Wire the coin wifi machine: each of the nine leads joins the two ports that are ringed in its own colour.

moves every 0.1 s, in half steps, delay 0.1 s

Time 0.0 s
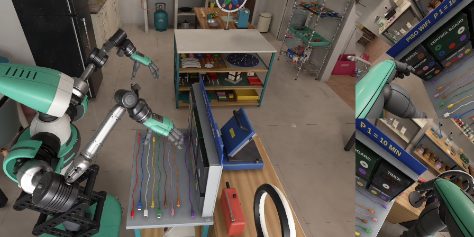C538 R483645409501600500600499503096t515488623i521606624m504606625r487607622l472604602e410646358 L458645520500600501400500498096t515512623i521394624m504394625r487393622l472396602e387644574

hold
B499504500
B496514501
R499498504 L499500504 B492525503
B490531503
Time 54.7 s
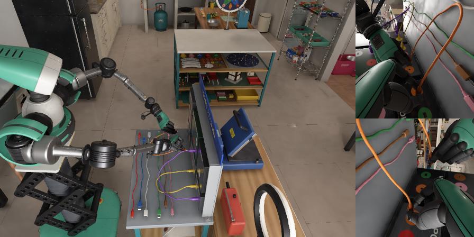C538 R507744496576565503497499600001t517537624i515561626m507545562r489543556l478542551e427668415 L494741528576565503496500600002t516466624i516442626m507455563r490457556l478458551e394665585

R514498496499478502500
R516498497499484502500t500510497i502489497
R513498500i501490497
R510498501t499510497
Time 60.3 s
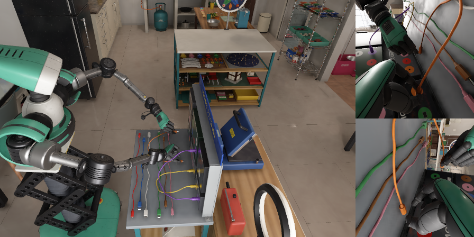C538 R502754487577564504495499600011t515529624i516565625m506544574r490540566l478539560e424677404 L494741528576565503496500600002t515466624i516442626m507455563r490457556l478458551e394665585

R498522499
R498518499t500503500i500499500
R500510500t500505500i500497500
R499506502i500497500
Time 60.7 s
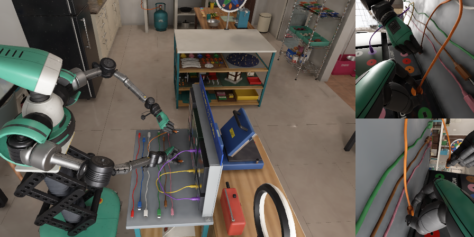C538 R501758487577564504495499600008t515531624i516564625m506544574r490540566l478539560e423681404 L494740528576565503496500600002t515466624i516442626m507455563r490457556l478458551e394665585

R500502500t500505500i500496500
Rt500505500i500496500
Rt500505500i500496500
Rt500501500i500498500
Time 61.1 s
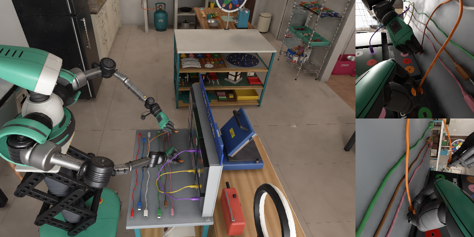C538 R501758487577564505494499600003t514535625i515561626m506544574r490540566l478539560e423682404 L494740528576565503496500600002t515466624i516442626m507455563r490457556l478458551e394665585

Rt501505498i501494498m500500499r500500499l501500499
Rt502510496i502490496m500500497r500500497l501500497
Rt502513495i502487495
Rm500500497r500500497l501500497
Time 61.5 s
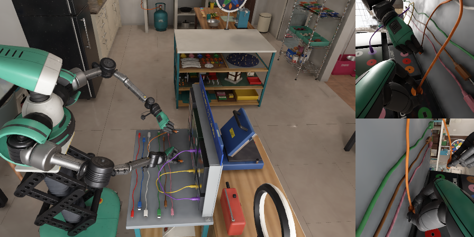C538 R501758487577564505495499600001t515536624i516560625m506544572r490540564l479539558e423682404 L494741528576565503496500600002t515466624i516442626m507455563r490457556l478458551e394665585

R500498500t501514495i502486495m500500497r500500497l501500497
R497482501t502516494i503483494m500500497
R493460502t502514495i503485495m500500497r500500497l500500498 L500500500499500497500
R479442506t501509497i501491497m500500497r500500497l500500498
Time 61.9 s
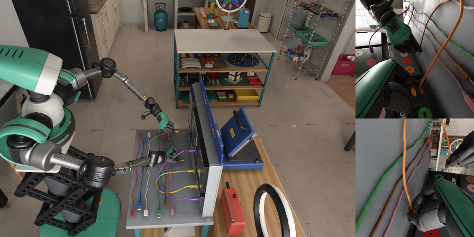C538 R501754487577564505495499600000t515537624i516560625m506544569r490540561l479539555e424678403 L494740528577564503496501600002t515466624i516442626m507455563r490457556l478458551e394666586

R461438510501500498500t501507498i501493498m500500497l500500498
R439444518m500500497r500501498l500501498 L498496499
R431454526t501509497i501491497m500500497r500501498
R452466531t501511496i501489496m500500497l500501499e506464508
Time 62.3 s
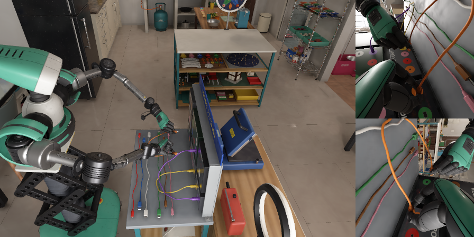C538 R489743491577563505495499600002t515536624i516560625m506544565r490541558l479540552e424667399 L494740528577564503496501600002t515466624i516442626m507455563r490457556l478458551e393666586

R489480532t502513496i502487496m500501498r499501499l500501499e508478526
R534498524501500498500t501507498i501493498m500501498l500501499e509500537
R567512513r500501499e507516542
R574518505t501508498i501492498r500502499e505522542
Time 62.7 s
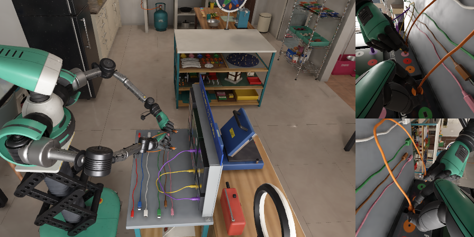C538 R494741496578563505495499600002t515536624i516560625m506545562r490541557l478541551e426666405 L494740528577564503496501600002t515466624i516442626m507455563r490457556l478458551e393666586

R565514502t502510497i502490497e503524537
R551510500498500499500t502512496i502488496
R538508500t502514495i502486495
R521504500t501512496i501488496
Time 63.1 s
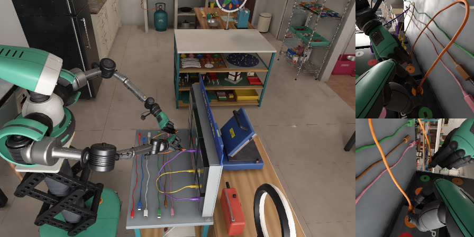C538 R506744496578563504495500600002t515536624i516560625m506545562r490543556l478542551e426670413 L494740528577564503496501600002t515466624i516442626m507455563r490457556l478458551e393666586

Rt501507498i501493498
hold
R498500499
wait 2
R506500500501500503500
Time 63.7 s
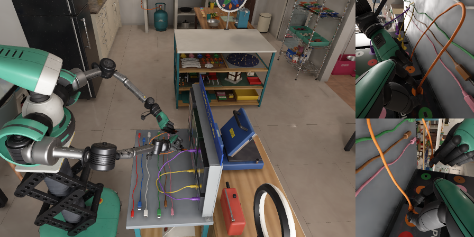C538 R507744496578563504495500600002t515536624i516560625m506545562r490543556l478542551e426670414 L494740528577564503496501600002t515466624i516442626m507455563r490457556l478458551e393666586

R513500500500498506500
R515498501
R513496500501500503500
R511498499
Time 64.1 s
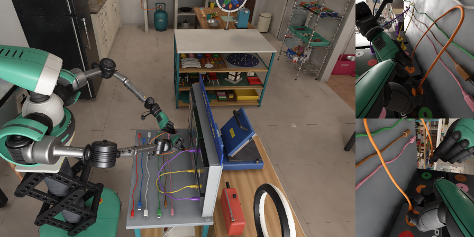C538 R509744497576565505494500600002t515536624i516560625m506545562r490543556l478542551e426670416 L494740528577564503496501600002t515466624i516442626m507455563r490457556l478458551e393666586

R508498501
R506500500
R509500499
R508500501
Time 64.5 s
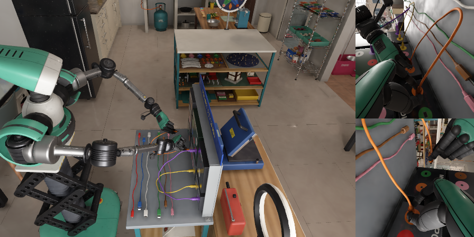C538 R511744496576565505494499600002t515536624i516560625m506545562r490543556l478542551e426670418 L494740528577564503496501600002t515466624i516442626m507455563r490457556l478458551e393666586

R508498501t500508497i501491497m500500501
R507498498t500510497i502490497
Rt499512496i502488496
Rt499514496i502486495
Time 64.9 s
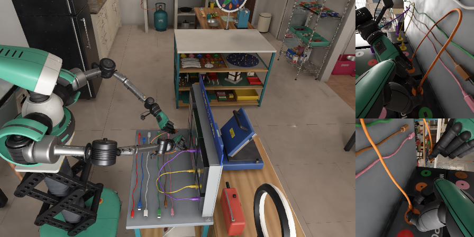C538 R511744497576565505494499600002t516536624i516560625m506545563r490543556l478542551e426670419 L494740528577564503496501600002t515466624i516442626m507455563r490457556l478458551e393666586

Rt500515495i502484494
Rt501520492i504479491
R509498497t502527488i506473487
R512496495t502528487i504472486
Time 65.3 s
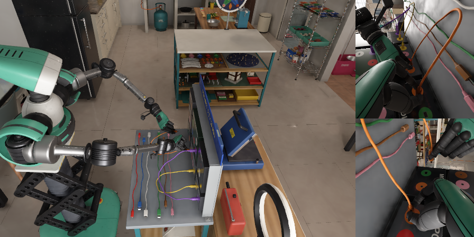C538 R512744496576565505494499600000t516537624i519559625m506545563r490543556l478542551e426670419 L494740528577564503496501600002t515466624i516442626m507455563r490457556l478458551e393666586

R512496495i503471486
R515496492t502528487
R518498491
R522498490
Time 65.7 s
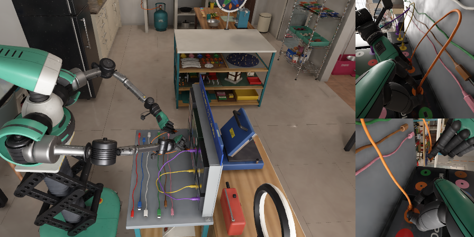C538 R512744496575566506494499600000t516538624i516559625m506545563r490543556l478542551e426670419 L493740528577564503496501600002t515466624i516442626m507455563r490457556l478458551e393666586

R522498490499502497500
R525498487
R528498486 L503502499
R528500486
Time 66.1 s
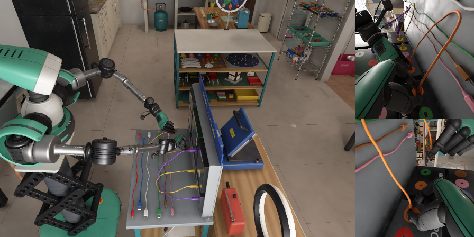C538 R513744496575566506493499600000t518538624i516560625m506545563r490543556l478542551e426671420 L493740528577564503496501600002t515466624i516442626m507455563r490457556l478458551e393666586

hold
R525502489
hold
R525502489
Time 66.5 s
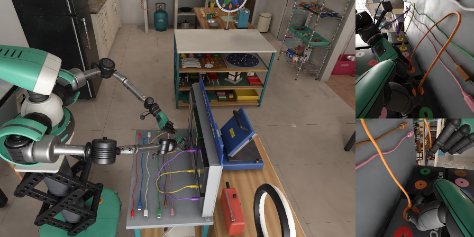C538 R513744496575566506493499600000t519538623i516560625m506545563r490543556l478542551e426671421 L493740528577564503496501600002t515466624i516442626m507455563r490457556l478458551e393666586

hold
hold
R520502490
R516502490
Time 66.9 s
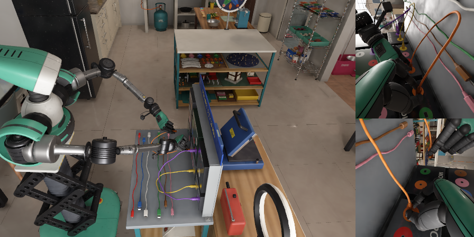C538 R514744496575566506493499600000t520538623i516560625m506545563r490543556l478542551e426671421 L493740528577564503496501600002t515466624i516442626m507455563r490457556l478458551e393666586

R518502489
R523502487t499527487
R526502485
R528502484
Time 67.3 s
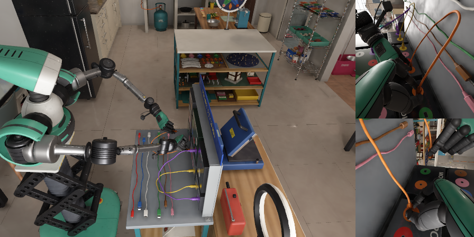C538 R514744496575566506493499600000t520539623i516560625m506545563r490543556l478542551e426671421 L493740528577564503496501600002t515466624i516442626m507455563r490457556l478458551e394666586

R531502483
R530504485
R521508488t500514493i504480490
R515508494t499514494i503482491
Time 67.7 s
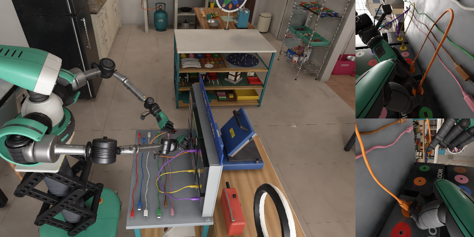C538 R516743495576565506493499600000t519547620i516554624m506545563r490543556l478542551e426671422 L493740528577564503496501600002t515466624i516442626m507455563r490457556l478458551e394666586

Rt499515493i504481491m500499501r500500501
Rt496495504i498502502m500498511r500497510l501497508
Rt496496503
Rt497498502i500501502
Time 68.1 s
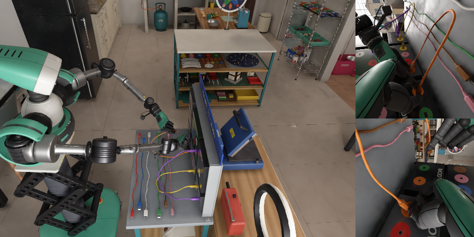C538 R516743496576565506493499600000t518543623i516554624m506543569r490541561l479539555e426671422 L493740528577564503496501600002t515466624i516442626m507455563r490457556l478458551e394666586

R515508492t497495501i500499501
R509502497500502500500i500498501
R504496499500500500500i500497500
R503490499t498508497i501494497
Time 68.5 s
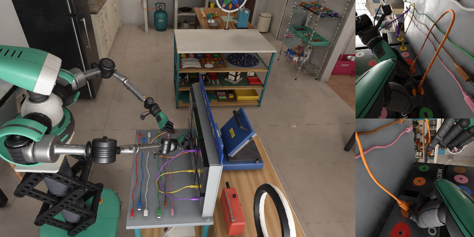C538 R516742496575565506494498600000t517540624i516553625m506543574r490540566l479539559e426670421 L493740528577564503496501600002t515466624i516442626m507455563r490457556l478458551e394666586

R499484497t499515495i502489495m500500498r500501499l500501499
R492482498501502498500t498509497i501495497m500500499
R483488501t498496500i500504500l500501500
R470494503501502498500t498488501i499511501m500500501r500500501l500500501
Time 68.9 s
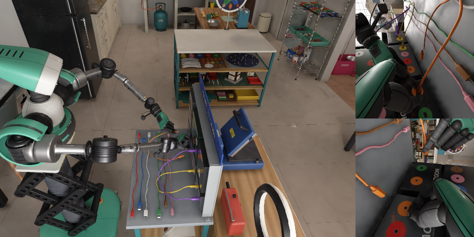C538 R515740495576565506494498600000t517542624i516553625m506543573r490541565l479539558e427667418 L494740528577564503496501600002t515466624i516442626m507455563r490457556l478458551e394666586

R460498506499502497500t498487501 Lt502490497
R458504505m500500501
R463506505498502499500t500496500i499503500
R479504501
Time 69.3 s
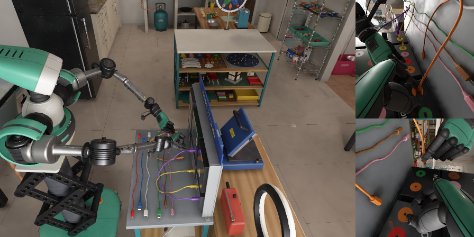C538 R507740496577564504495499600009t515530624i516563626m506544574r490541566l478539559e427665413 L494740528577564503496501600002t516466624i516442626m507455563r490457556l478458551e394666586

hold
hold
hold
R486510491500488500500t500499500i500502500
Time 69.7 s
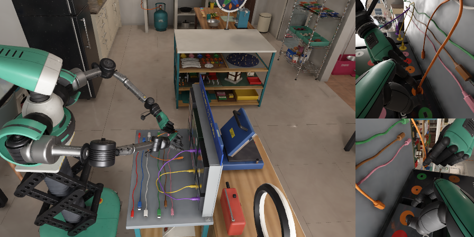C538 R505740496577564504496499600010t515529624i515564626m506544574r490541566l478539559e427665413 L494740528577564503496501600002t516466624i516442626m507455563r490457556l478458551e393666586

R473522481500476500500
R466530474500470500500i500501500
R469532477500470500500
R480536485500478500500
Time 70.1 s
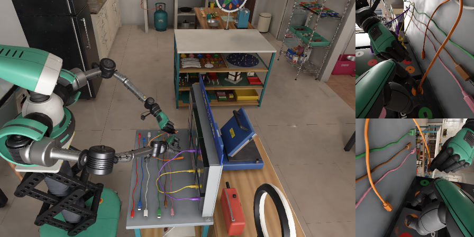C538 R500745493575564516479500598011t515529624i515565626m506544574r490541566l478539559e425671404 L494740528577564503496501600002t516466624i516442626m507455563r490457556l478458551e393666586

R490534491500486500500
R494520498
hold
hold
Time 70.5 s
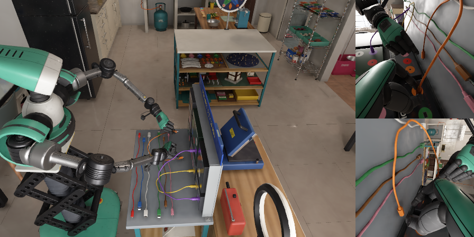C538 R498750492574564523471500596011t515529624i515565626m506544574r490541566l478539559e424676403 L494740528577564503496501600002t516466624i516442626m507455563r490457556l478458551e393666586

Lt500490497
R500502500
R500508500
R498518499500502500500
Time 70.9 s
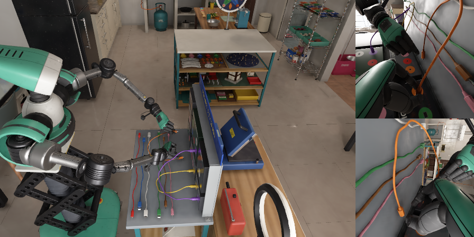C538 R498751492574564523471500596011t515529624i515565626m506544574r490541566l478539559e424677403 L494740528577564503496501600002t516466624i516442626m507455563r490457556l478458551e394666586

R498524499
R500526500
R500524500
R500518500t500503500i500497500
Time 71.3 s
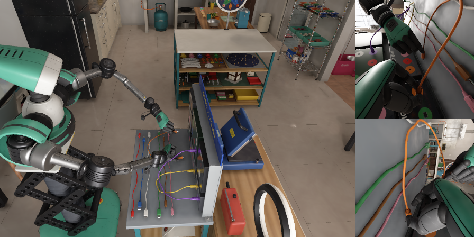C538 R498756492574564522472500596011t515529624i515565626m506544574r490541566l478539559e423681404 L494740528577564503496501600002t515466624i516442626m507455563r490457556l478458551e394666586

R498512499t500505500i500495500
Ri500494500
R500502500t500504500i501494500
Rt500504500i501493500
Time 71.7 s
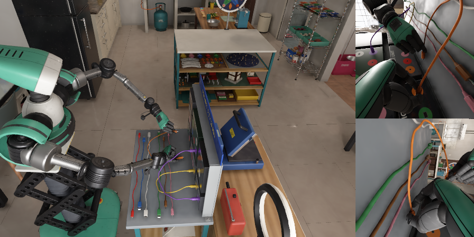C538 R498758492574564522472500596004t515533624i515560626m506544574r490541566l478539559e423683405 L494740528577564503496501600002t515466624i516442626m507455563r490457556l478458551e393666586

Rt500504500i501493499
Rt500504500i501492499
Rt500504500i501493499
Rt500504500
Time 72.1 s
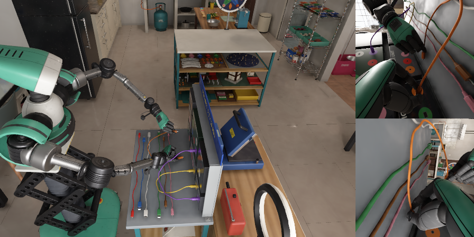C538 R498758492574564522471499596000t515537625i516556627m506544574r490541566l478539559e423683405 L494740528577564503496501600002t515466624i516442626m507455563r490457556l478458551e393666586

Rt500504499i501492498
Rt501510497i502487496m500500498r500500498l501500498
Rt501515495i503482494m500500497r500500497
Rm500500497l501500497
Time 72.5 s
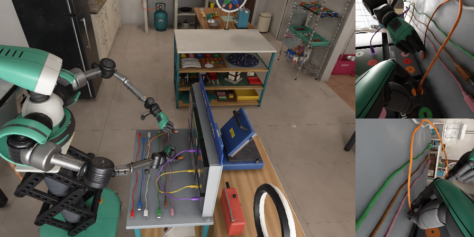C538 R498758492574564522472499596000t515538625i516554626m506544572r490541564l479539558e423683405 L494740528577564503496501600002t515466624i516442626m507455563r490457556l478458551e394666586

R501500498t502518494i504481493m500500497r500500497
R501486503499506502500t502520492i504478491m500500497r500500497l500500498
R504468508499514502500t502521492m500500497l500500498
R506456515499520502500t502519493i504480492m500500497r500500497l500501498
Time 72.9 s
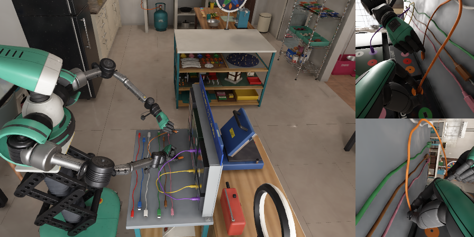C538 R498755492574564519476499597000t515538625i516553626m506544569r490540561l479539555e424680405 L494740528577564503496501600002t515466624i516442626m507455563r490457556l478458551e394666586

R509456518499522502500t501513496i502486495m500500497l501501498
R511460516499520502500t501511497i502488496m500500497r500501497l500501498
R514466515499518502500i502488496m500500497l500501498
R515474511499514502500r500501498
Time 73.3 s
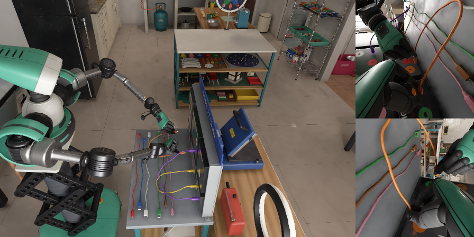C538 R501747495575566508491499600000t515538625i516553626m506544565r490541558l479541552e426670410 L494740528577564503496501600002t515466624i516442626m507455563r490457556l478458551e394666586

R514480509500512500500m500501498l500501499
R507488504
Rr499501499
R500498500
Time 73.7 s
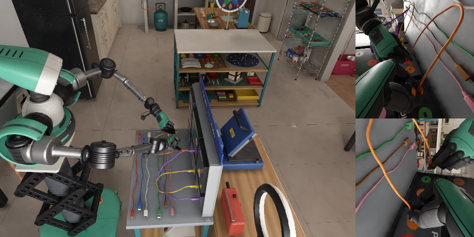C538 R502744496575566503496499600000t515538625i516553626m506545563r490542557l478542551e427667412 L494740528577564503496501600002t515466624i516442626m507455563r490457556l478458551e394666586

hold
hold
R504500501500502494500
R508502502500506487500
R510502501499504489500
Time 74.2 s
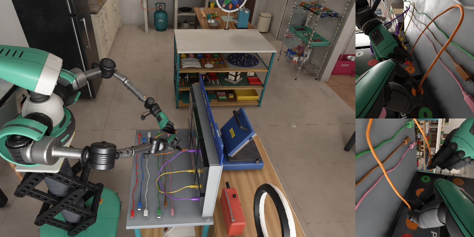C538 R503744497578562502498500600000t515538625i516553626m506545563r490542556l478542551e426670412 L494740528577564503496501600002t515466624i516442626m507455563r490457556l478458551e393666586

R512500502
R510498501
R508500501
R509498499
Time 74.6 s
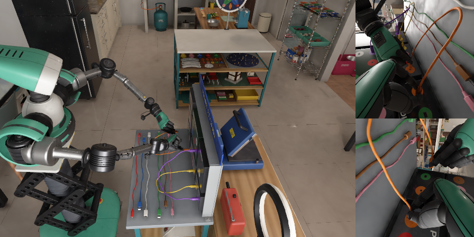C538 R506744497579561502498500600000t515538625i516553626m506545563r490542556l478542551e426671413 L494740528577564503496501600002t515466624i516442626m507455563r490457556l478458551e394666586

R508500501
R508498501
R509498499t501512496i502487496r500501499
R509498497t501514495i503485494
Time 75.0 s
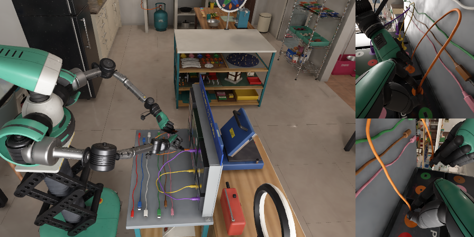C538 R507744497579561502498500600000t515538625i516553626m506545563r490542556l478542551e426671414 L494740528577564503496501600002t515466624i516442626m507455563r490457556l478458551e393666586

Rt501516494i503483493
R507500498t501518494i503481493
Rt501519493i503479492
Rt502524490i505474488
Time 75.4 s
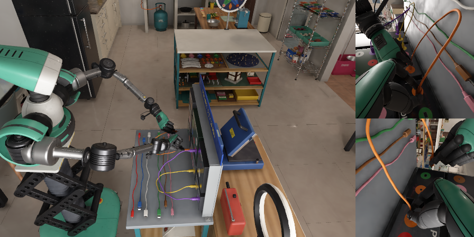C538 R507744497579561502498500600000t516538625i517553626m506545563r490543556l478542551e426672414 L494740528577564503496501600002t515466624i516442626m507455563r490457556l478458551e393666586

R510498495t502528488i504472486
R513498492i505472486
R516498490
R520498492
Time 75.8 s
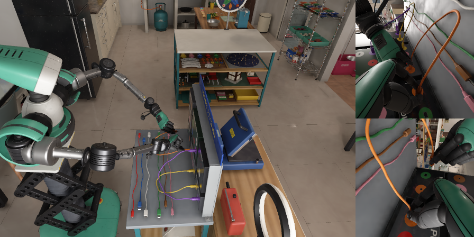C538 R507744497579561502497500600000t516538625i517553626m506545563r490543556l478542551e426672414 L493740528577564503496501600002t515466624i516442626m507455563r490457556l478458551e393666586

R521498492
R523498493
R526498492
R528498490
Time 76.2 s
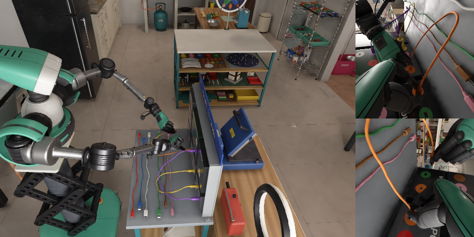C538 R508744496579561503497500600000t516538625i517553626m506545563r490543556l478542551e426672415 L493740528577564503496501600002t515466624i516442626m507455563r490457556l478458551e393666586

R531498489
R531500489t502526488i505474487
R515506494t504520492i504480491
R513500492t503515495i502486494m500500501r500500501
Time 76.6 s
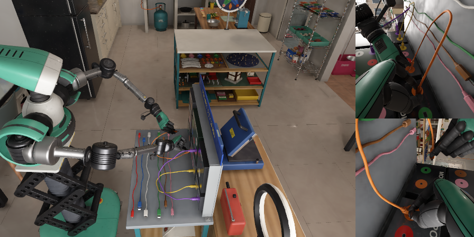C538 R513744495579561502498500600000t513541624i517549625m506545563r490543556l478542551e426672416 L494741528577564503496501600002t515466624i516442626m507455563r490457556l478458551e394666586

R513498492t503510497i502490496m500500502r500499502l501499501
R507500498t502506499i499497499m500499504r500498504l501499503
R504500499t502509497i497493497m500499505r500499504l501499504
R501500503t503515494i501486494m500499503l500499502
